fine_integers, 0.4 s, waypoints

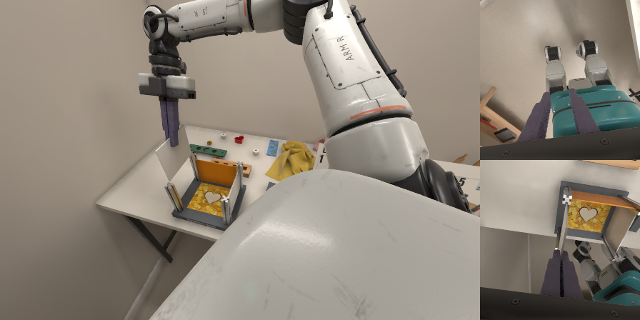R 495 -248 267, -13 31 -94, -93 -37 0, 2. L 259 94 278, -34 0 -94, 0 -100 0, 34. Base. Head -53 42. Camera 120 -67 531, 45 -59 -67, -80 -60 0
49531,-24803,26721,-24158,16426,4234,192,25879,9422,27825,30923,45,-5437,3450,0,0,0,-9267,7331

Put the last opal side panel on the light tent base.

49554,-24839,26073,-24161,16429,4237,0,25873,9422,27828,30923,44,-5435,3450,-5,-1,0,-9272,7329
